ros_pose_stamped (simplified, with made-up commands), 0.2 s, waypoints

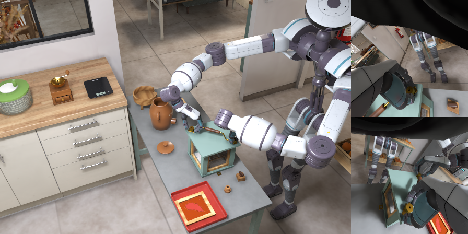R 738 -81 224, 0 2 -100, -74 68 1, 34, tips 21 31 153, 34 85 154, 9 86 154. L 565 91 225, 1 -1 -100, 83 56 0, 17, tips 20 -39 153, 34 -77 154, 8 -76 154. Base. Camera 1320 1166 1514, -27 -70 -66, -93 37 -1
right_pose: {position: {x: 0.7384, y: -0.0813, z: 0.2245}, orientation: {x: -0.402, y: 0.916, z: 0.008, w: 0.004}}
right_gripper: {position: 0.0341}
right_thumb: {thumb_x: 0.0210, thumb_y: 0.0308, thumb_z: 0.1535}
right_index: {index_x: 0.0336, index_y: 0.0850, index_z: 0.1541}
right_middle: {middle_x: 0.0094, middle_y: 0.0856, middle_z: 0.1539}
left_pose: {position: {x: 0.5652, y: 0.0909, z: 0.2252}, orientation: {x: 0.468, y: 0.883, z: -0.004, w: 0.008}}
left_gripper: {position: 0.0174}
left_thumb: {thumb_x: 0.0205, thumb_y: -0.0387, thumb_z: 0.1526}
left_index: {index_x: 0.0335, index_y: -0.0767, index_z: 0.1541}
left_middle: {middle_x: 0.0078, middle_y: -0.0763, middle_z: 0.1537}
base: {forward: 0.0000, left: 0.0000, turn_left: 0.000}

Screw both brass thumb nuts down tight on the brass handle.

right_pose: {position: {x: 0.7366, y: -0.0808, z: 0.2255}, orientation: {x: -0.594, y: 0.804, z: 0.000, w: -0.004}}
right_gripper: {position: 0.0225}
right_thumb: {thumb_x: 0.0211, thumb_y: 0.0376, thumb_z: 0.1535}
right_index: {index_x: 0.0336, index_y: 0.0789, index_z: 0.1552}
right_middle: {middle_x: 0.0092, middle_y: 0.0789, middle_z: 0.1549}
left_pose: {position: {x: 0.5626, y: 0.0910, z: 0.2247}, orientation: {x: 0.653, y: 0.757, z: 0.001, w: 0.001}}
left_gripper: {position: 0.0031}
left_thumb: {thumb_x: 0.0224, thumb_y: -0.0541, thumb_z: 0.1478}
left_index: {index_x: 0.0323, index_y: -0.0695, index_z: 0.1516}
left_middle: {middle_x: 0.0080, middle_y: -0.0692, middle_z: 0.1503}
base: {forward: 0.0002, left: 0.0001, turn_left: 0.000}
